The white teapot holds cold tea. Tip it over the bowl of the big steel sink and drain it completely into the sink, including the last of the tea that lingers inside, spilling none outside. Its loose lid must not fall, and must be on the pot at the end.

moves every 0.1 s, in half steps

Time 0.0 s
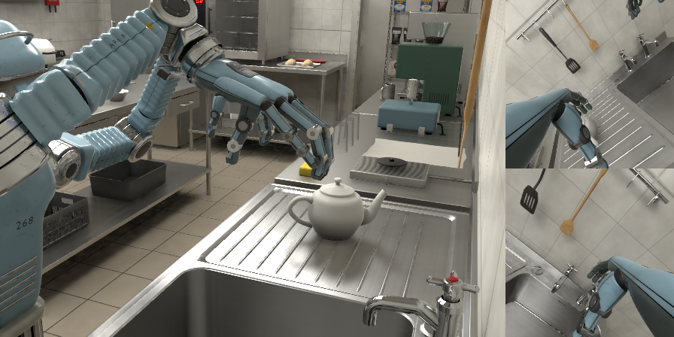C518 R508553426500600500593500463108t516523626i525655627m507655627r489656622l472656603e429539387 L491573543500600500407500537108t516477626i525345627m507345627r489344622l472344603e420587582

Lt504499500i500501500m500501500r500501500l500501501
R499500499 Lt511491503i501507502m500513503r500509502l497496497
Lt511491503i502514505m501514503r500514504l493497497
Lt512483503i505515504m502514502r499514504l491497498
L499498499t512480501i503515503m501514501r497514503l491498498
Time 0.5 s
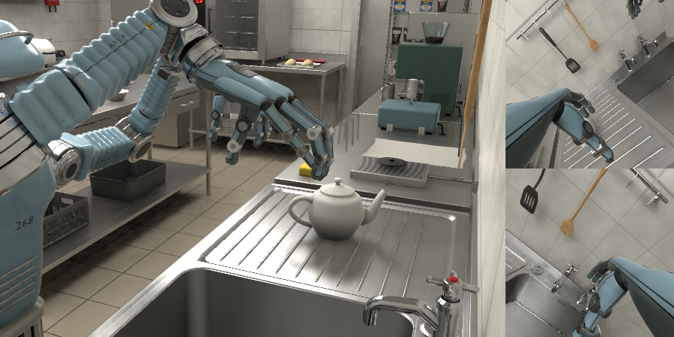C518 R508553426500600500593500463108t516523626i525655627m507655627r489656622l472656603e429539386 L491573543500600500407500537086t531463630i529360632m508361630r488359627l465344603e420587582

Lt511479500i501515503m500514501r496514502
Lt511480498i498514502m499514500r496515502
Lt510479496i498514501m499514499r498514501
Lt509477494i498514500m499514498r500514500
Lt508477493i498512499m500513498r501514499
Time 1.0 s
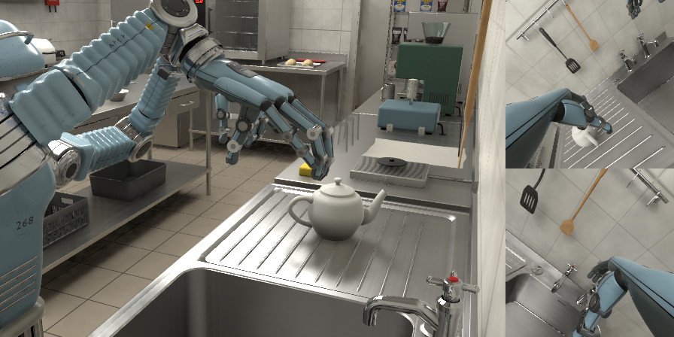C518 R508553426500600500593500463108t516523626i525655627m507655627r489656622l472656603e429539386 L491573543500600500407500537028t548429625i527384634m507385629r484383628l461343603e420587582

Lt507478492i499508499m500512498r502513498
Lt506484492i499506498m500510498r502513498
Lt506488493i500504498r502513497
Lt506494495i500504498r501513496
R497494500 L497494500t507499497i500503497m500501500r501512496
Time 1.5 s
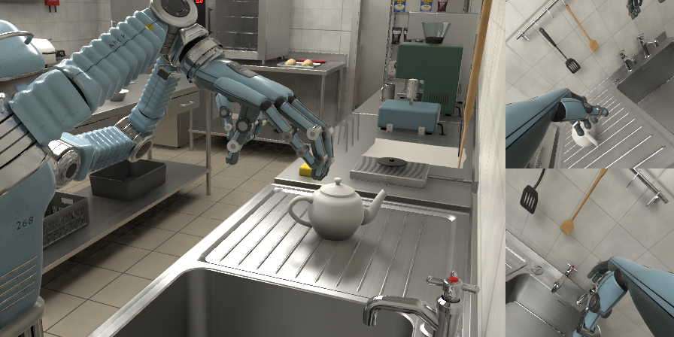C518 R508553426500600500593500463108t516523626i525655627m507655627r489656622l472656603e429539386 L491573543500600500407500537000t559407615i526393631m507397627r487405623l461343603e420587582

R497480500e506500506 L497484500t506499496i499503497r501512495e506492497
R496466501e510494510 L497468500t506498495i499503497r502511495e509480497
R497454500e507482513 L497456500t506497495r502511494e507464496
R497448500499500499500e504474516 L497448500t507501497r501510494e507456499
R499452499e503472514 L499450499t507502497r501510493e506456497
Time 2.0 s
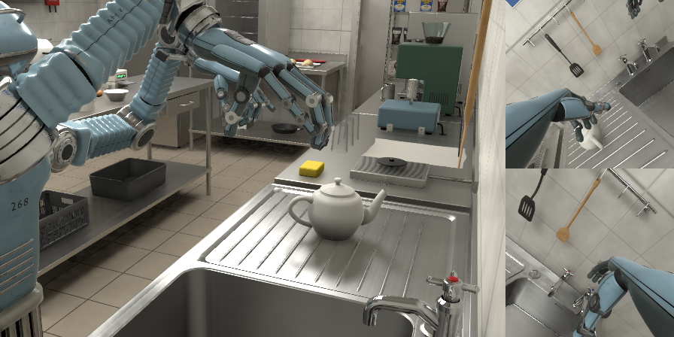C518 R507541427500600500593499463108t516523626i525655627m507655627r489656622l472656603e430535390 L490562543500600500407500537000t569406608i525397627m507397627r489423614l461343602e422579581

R500456500e501472513 L500454500t506499496r500510493e503458500
R500458500e500472511 L500458500t505497495r501509492e500462500
R500462500e500472508 L500460500t505497495r501508492e500464500
R500462497e500472508 L499460499t504498496r501508492e500464500
R501462499e501474510 L499460499t502500498r501507492e500464500
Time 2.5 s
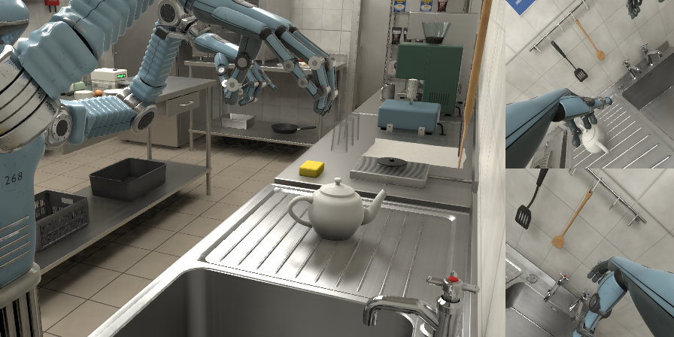C518 R508530426500600500593500463108t516523626i525655627m507655627r489656622l472656603e430527393 L490550543500600500407500537000t578403601i525397627m507397627r490437601l461343602e423567581

R500462500e503474511 L500460500t501500499r501507491e501464499
R500462500500500500500e503474511 L501462499t501501500r501506491e501464499
R501472499e503482509 L501470499r501506491l499499499e500472497
R500486497e507496507 L501484499t499499499r501505491l499501501e503486497
Re506506506 Lt498497499r500504491l500501501e503500497
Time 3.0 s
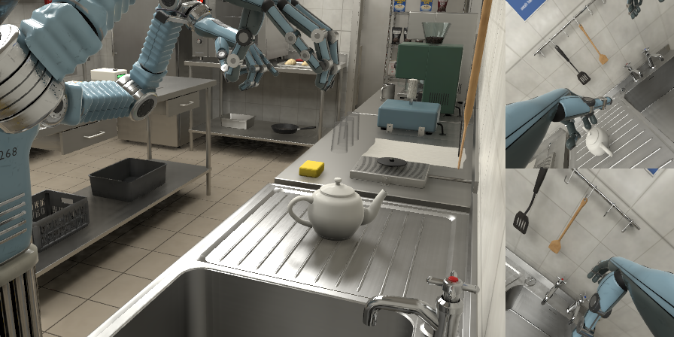C518 R508523426500600500593500463108t516523626i525655627m507655627r489656622l472656603e431522395 L491543543500600500407500537000t578403600i525397627m507397627r492447586l460342601e423559580

Lr500504491
R500498500 Lr500503491
R500498500500500500500 Lr500501492
Lr500500494
Lr500498496
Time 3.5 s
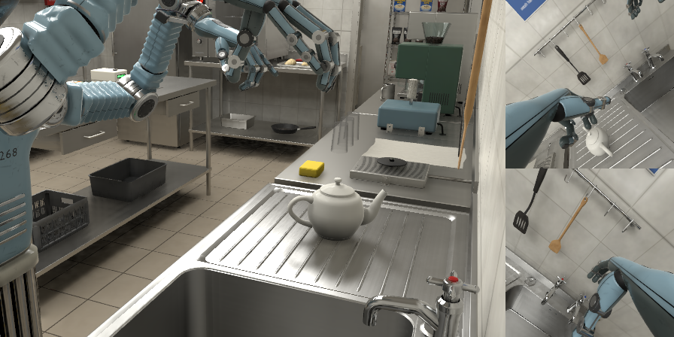C518 R508523426500600500593500463108t516523626i525655627m507655627r489656622l472656603e431522396 L491543543500600500407500537000t577401600i525397627m507397627r492450574l460342601e424560580

L503500494499502499500r500498496
R497498500 L507502487496504496500r500498496
L512504480492506494500r499498496e499512499
L519504473487510493500r499498497e494516500
L523504466485512490500r499497497e496518499
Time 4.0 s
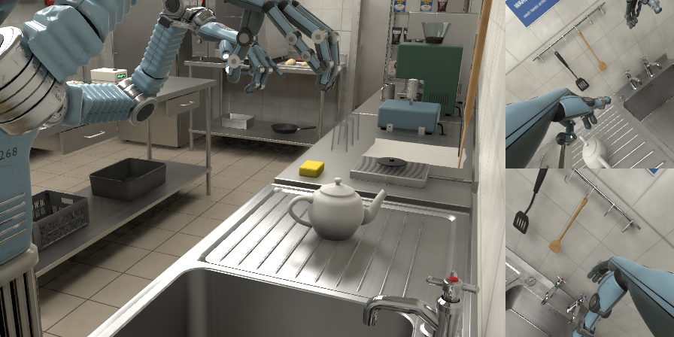C518 R508523426500600500593500463108t516523626i525655627m507655627r489656622l472656603e431522396 L495544538505600492410508543000t577401600i525397627m507397627r491446567l460342601e423562580

L527504459480514486500r500497497e499524496
L529504452476514484500r500497497e496532496
L532502450469514483500r500497497e494536494
L532498447465514481500e493540493
L533496448462512478500e493542490
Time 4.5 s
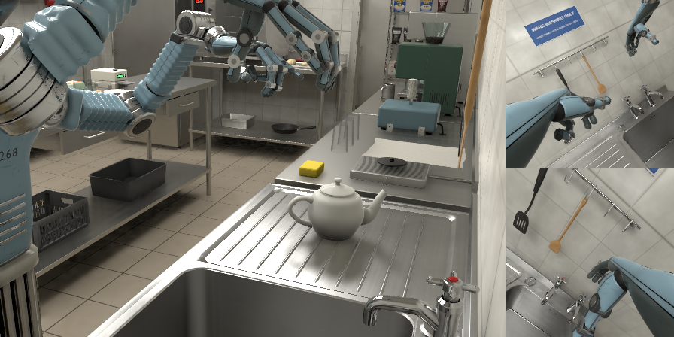C518 R508523426500600500593500463108t516523626i525655627m507655627r489656622l472656603e431522396 L504544523517592466419533549000t577401600i525397627m507397627r491441563l461342601e422569579

L532492452458510477500e489548489
L530488457452508477500e487550487
L532484466448502478500e486552486
L531484481445496478500e483552483
L531486495442492478500e482554481
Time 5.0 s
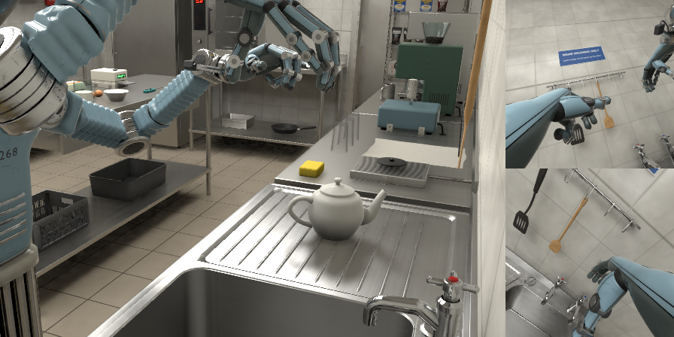C518 R508523426500600500593500463108t516523626i525655627m507655627r489656622l472656603e431522396 L514539513533562429431568527000t577401600i525397627m507397627r491441563l461342601e419582575

L532490510439486481500e480554480
L534500529439480486500e482552476
L532512544439474489500e478550474
L530528557441468494500
L529546567443462499500
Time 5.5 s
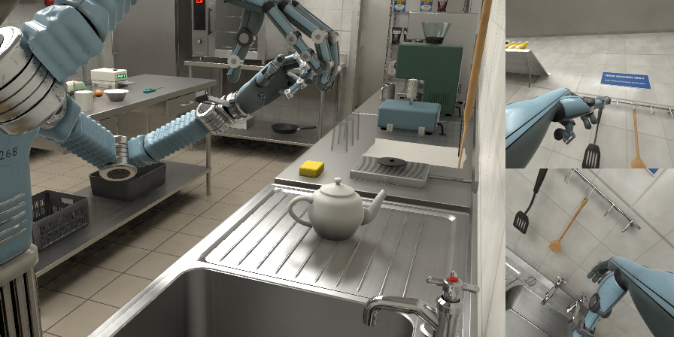C518 R508523426500600500593500463108t516523626i525655627m507655627r489656622l472656603e431522396 L524540523556512418440574470000t577401600i525397627m507397627r491441563l461342601e414596568

L524562574445460504500e475538477
L517580578449456508500e475540474
L507596576453456515500e476538473
L499608571457456519500e475534474
L489616564462456521500e476530473
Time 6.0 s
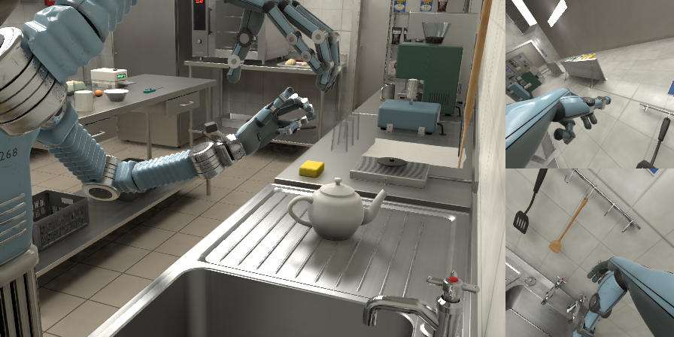C518 R508523426500600500593500463108t516523626i525655627m507655627r489656622l472656603e431522396 L528564545585489449457543420000t577401600i525397627m507397627r491441563l461342601e407607561

L479622556466458522500e478528471
L471622545469460525500e479526473
L464616535474462528500e482522476
L461608526477466528500e483518477
L459598518480472525500e485516479
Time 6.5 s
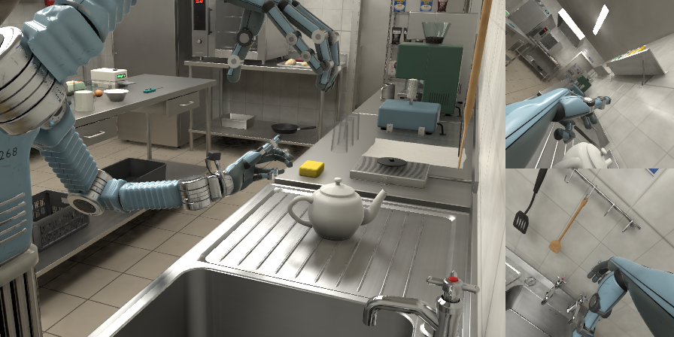C518 R508523426500600500593500463108t516523626i525655627m507655627r489656622l472656603e431522396 L519596558599502483483512402000t577401600i525397627m507397627r491441563l461342601e401614554

L459586512484476524500e486514483
L462572507487478521500e489512486
L469558502490484515500e493510487
L476540501493488513500e494506491
L483526500496492510500
